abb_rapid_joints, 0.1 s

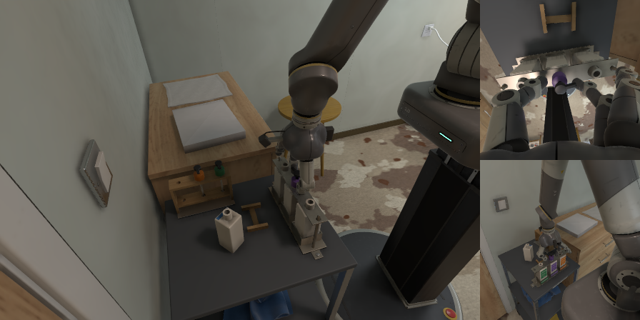R joints -26 25 -23 131 4 30 80, 452 11 1001, 0 -8 -100, -6 -99 8, 46, tips 0 -36 176, 30 107 171, 0 34 178, -30 107 171. Torso joints 892. Base. Camera 636 487 1461, -6 -78 -62, -99 13 -7
MoveAbsJ [-26.2,25.4,-23.2,131.4,3.9,29.8,80.5], vmax, fine, tool0;
g_MoveTo 46.5;
Set_thumb [0.0,-36.1,175.7];
Set_index [30.3,106.9,170.7];
Set_middle [0.0,33.6,177.8];
Set_ring [-30.3,106.7,170.8];
Set_torso [892.4];
Set_base [0.0,0.0,0.0];

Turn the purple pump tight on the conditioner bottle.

MoveAbsJ [-26.2,25.3,-23.3,131.4,3.8,30.0,80.4], vmax, fine, tool0;
g_MoveTo 57.5;
Set_thumb [0.0,-41.5,175.5];
Set_index [30.3,121.3,159.8];
Set_middle [0.0,39.0,177.7];
Set_ring [-30.3,122.0,159.2];
